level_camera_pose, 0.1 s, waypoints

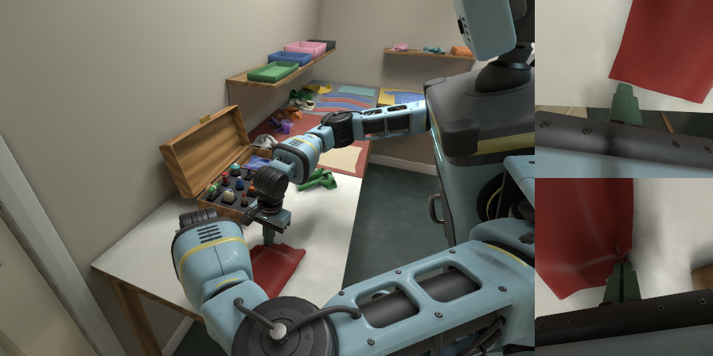R 19 580 551, 0 100 -1, -84 1 54, 2. L -119 569 370, 0 100 -1, 85 -1 -53, 0. Base. Camera 1374, 1 55 84, 100 -3 0
R505645388500600499416501554002 L470642343500600499585499447000 B500500500

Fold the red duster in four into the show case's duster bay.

R505646388501600499416501554005 L472642346500600500582500443040
